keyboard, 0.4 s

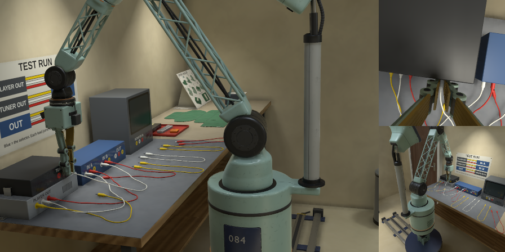R -472 522 1658, -3 100 1, 33 0 94, 10. Base. Camera 1434, -1 23 97, 100 5 0

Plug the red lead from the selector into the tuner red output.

> d1 r2 z11
